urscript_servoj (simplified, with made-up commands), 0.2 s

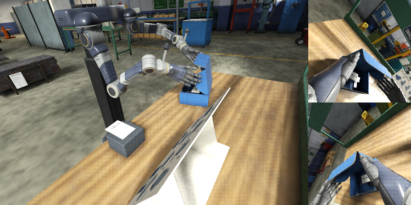R joints 11 24 -3 97 51 -78 56, 556 -82 208, 9 97 -23, 89 -18 -41, 30, tips 55 104 74, 27 144 97, 4 154 101, -18 144 99, -40 123 85. L joints 60 77 -102 98 94 -16 83, 554 87 208, 11 -97 -22, -89 -20 41, 30, tips 56 -104 74, 27 -144 97, 5 -154 101, -18 -144 98, -39 -120 88. Torso joints 577. Base. Camera 743 -905 521, -37 77 -53, 92 38 -8
right: servoj([0.1935, 0.4265, -0.0456, 1.6945, 0.8907, -1.3576, 0.9831])
right: rq_move(174)
right: set_thumb([0.055, 0.104, 0.074])
right: set_index([0.027, 0.144, 0.097])
right: set_middle([0.004, 0.154, 0.101])
right: set_ring([-0.018, 0.144, 0.099])
right: set_little([-0.040, 0.123, 0.085])
left: servoj([1.0494, 1.3514, -1.7826, 1.7169, 1.6358, -0.2825, 1.4404])
left: rq_move(176)
left: set_thumb([0.056, -0.104, 0.074])
left: set_index([0.027, -0.144, 0.097])
left: set_middle([0.005, -0.154, 0.101])
left: set_ring([-0.018, -0.144, 0.098])
left: set_little([-0.039, -0.120, 0.088])
set_torso([0.577])
set_base([0.000, 0.000, 0.0000])

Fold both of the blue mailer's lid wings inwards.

right: servoj([0.1619, 0.4239, -0.0619, 1.6922, 0.8753, -1.3279, 1.0044])
right: rq_move(177)
right: set_index([0.026, 0.145, 0.094])
right: set_middle([0.004, 0.154, 0.102])
right: set_ring([-0.017, 0.144, 0.098])
left: servoj([0.9945, 1.3984, -1.8250, 1.7200, 1.5497, -0.2220, 1.5824])
left: rq_move(180)
left: set_index([0.027, -0.144, 0.096])
left: set_middle([0.005, -0.153, 0.102])
left: set_ring([-0.017, -0.144, 0.098])
left: set_little([-0.040, -0.123, 0.085])
